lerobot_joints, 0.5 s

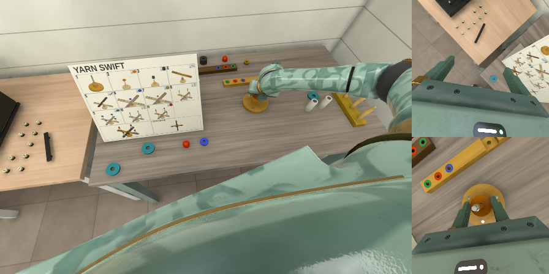R joints 51 62 -81 92 51 -66 -75, 484 -442 66, 42 -28 -86, -57 -82 -1, 46. L joints 68 81 -59 132 94 -104 -77, 418 383 333, 47 18 -86, 35 -94 -1, 110. Torso joints 420. Base. Camera 99 -25 638, 43 -18 -89, -39 -92 0
{"right_j1.pos": 51.1, "right_j2.pos": 61.7, "right_j3.pos": -80.6, "right_j4.pos": 92.1, "right_j5.pos": 51.2, "right_j6.pos": -65.6, "right_j7.pos": -75.2, "right_grip.pos": 42, "left_j1.pos": 67.6, "left_j2.pos": 81.2, "left_j3.pos": -59.4, "left_j4.pos": 132.4, "left_j5.pos": 94.4, "left_j6.pos": -104.0, "left_j7.pos": -77.4, "left_grip.pos": 100, "t1.pos": 420.3, "forward.pos": 0.0, "left.pos": 0.0, "turn_left.pos": 0.0}

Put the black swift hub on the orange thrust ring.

{"right_j1.pos": 51.4, "right_j2.pos": 62.2, "right_j3.pos": -80.4, "right_j4.pos": 93.0, "right_j5.pos": 51.8, "right_j6.pos": -66.4, "right_j7.pos": -75.0, "right_grip.pos": 58, "left_j1.pos": 67.6, "left_j2.pos": 81.2, "left_j3.pos": -59.4, "left_j4.pos": 132.4, "left_j5.pos": 94.4, "left_j6.pos": -104.0, "left_j7.pos": -77.4, "left_grip.pos": 100, "t1.pos": 420.2, "forward.pos": 0.1, "left.pos": 0.1, "turn_left.pos": 0.0}
